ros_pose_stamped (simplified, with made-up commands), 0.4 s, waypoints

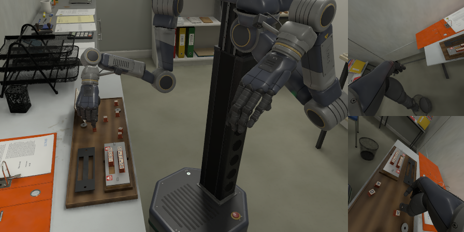R 449 -154 818, 0 -1 -100, 58 82 -1, 11, tips 15 29 125, 15 66 126, 6 44 74, -9 40 66, -21 39 59. L 322 429 1111, 0 0 -100, -100 0 0, 96, tips 15 12 123, 21 -106 124, 4 -106 125, -13 -107 122, -28 -104 102. Base. Camera 810 773 1461, -53 -66 -54, -79 61 4
right_pose: {position: {x: 0.4486, y: -0.1541, z: 0.8178}, orientation: {x: 0.302, y: 0.953, z: -0.003, w: 0.002}}
right_gripper: {position: 0.0112}
right_thumb: {thumb_x: 0.0146, thumb_y: 0.0285, thumb_z: 0.1247}
right_index: {index_x: 0.0148, index_y: 0.0657, index_z: 0.1258}
right_middle: {middle_x: 0.0064, middle_y: 0.0438, middle_z: 0.0743}
right_ring: {ring_x: -0.0095, ring_y: 0.0400, ring_z: 0.0658}
right_little: {little_x: -0.0209, little_y: 0.0392, little_z: 0.0595}
left_pose: {position: {x: 0.3216, y: 0.4295, z: 1.1112}, orientation: {x: 0.707, y: -0.707, z: 0.000, w: 0.002}}
left_gripper: {position: 0.0960}
left_thumb: {thumb_x: 0.0150, thumb_y: 0.0120, thumb_z: 0.1231}
left_index: {index_x: 0.0211, index_y: -0.1057, index_z: 0.1242}
left_middle: {middle_x: 0.0040, middle_y: -0.1062, middle_z: 0.1253}
left_ring: {ring_x: -0.0125, ring_y: -0.1069, ring_z: 0.1215}
left_little: {little_x: -0.0281, little_y: -0.1044, little_z: 0.1022}
base: {forward: 0.0000, left: 0.0000, turn_left: 0.000}

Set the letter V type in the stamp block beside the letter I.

right_pose: {position: {x: 0.4413, y: -0.1865, z: 0.7939}, orientation: {x: 0.183, y: 0.983, z: 0.000, w: -0.001}}
right_gripper: {position: 0.0114}
right_thumb: {thumb_x: 0.0148, thumb_y: 0.0283, thumb_z: 0.1248}
right_index: {index_x: 0.0146, index_y: 0.0656, index_z: 0.1258}
right_middle: {middle_x: 0.0062, middle_y: 0.0439, middle_z: 0.0738}
right_ring: {ring_x: -0.0095, ring_y: 0.0399, ring_z: 0.0654}
right_little: {little_x: -0.0216, little_y: 0.0395, little_z: 0.0594}
left_pose: {position: {x: 0.3217, y: 0.4297, z: 1.1112}, orientation: {x: 0.707, y: -0.707, z: 0.000, w: 0.001}}
base: {forward: 0.0001, left: 0.0001, turn_left: 0.000}
